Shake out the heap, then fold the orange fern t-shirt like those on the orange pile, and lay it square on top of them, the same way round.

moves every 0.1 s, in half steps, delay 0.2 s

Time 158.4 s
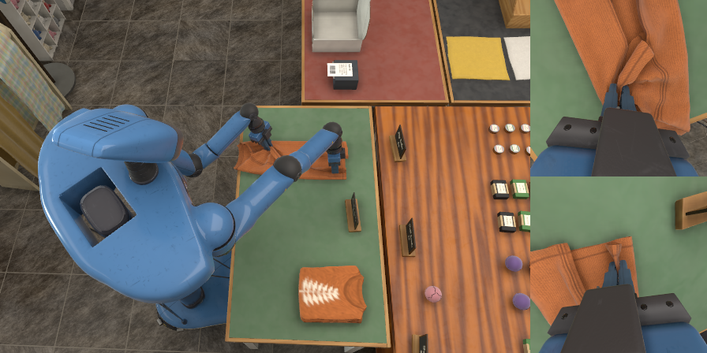C565 R557921454513595472494473404014e504831413 L486920485530594482444502417017e408889449

hold
hold
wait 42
R501498504502500499500e494534494 L500494500
R503496510506500498500e482576477 L501486504502498499500
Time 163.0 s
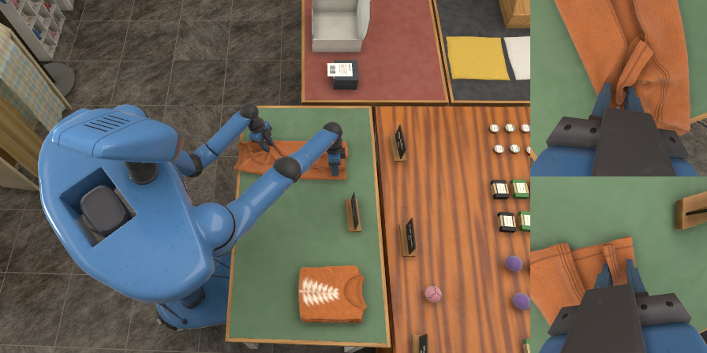C565 R557921454513595472494473404028e504833413 L486920485530594482444502417028e408889449

R501494508508500499500e479580469 L502482508503496501500
R498490507510498499500e484562478 L502480508503496501500
R499484511516498497500 L502476506503492501500
R496478514522498497500 L499474503503486501500
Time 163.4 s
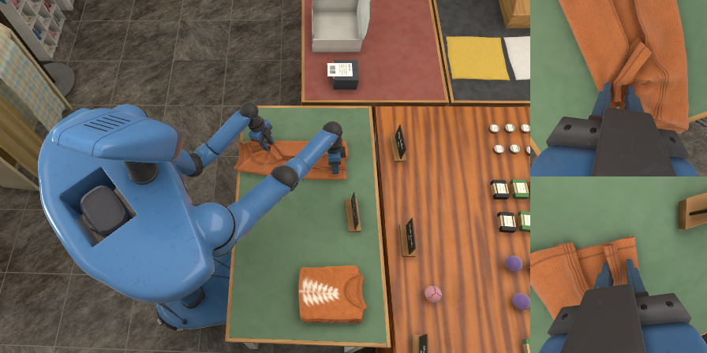C565 R557920456513596476494476403028e501845409 L486918486530594483445502417028e408889449

R491468511522498497500 L492474494503482501500
R489462506518498496510 L485474486503480501489
R483458499515500495500 L474478477503478501500
R478456497515500495514 L466482467503478501485
